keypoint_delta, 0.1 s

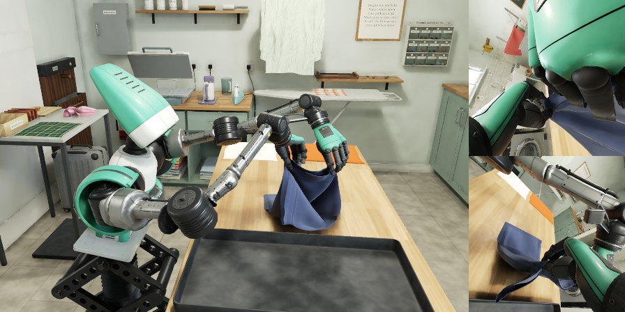R 173 478 1125, 25 97 6, 36 -15 92, 0, tips 15 50 123, 22 62 126, 4 60 126, -13 54 122, -28 56 109. L 304 480 1114, 31 95 2, -18 3 98, 0, tips 17 -45 122, 21 -58 127, 4 -53 126, -13 -47 122, -28 -49 109. Base. Camera 879, 0 37 93, 100 0 0

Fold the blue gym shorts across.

R502493495508499500508498500t504528485i498481493m501490495r500500500l500500500 L500494499511497493511496493t502476488i498524490m501509495r500500500l500500500
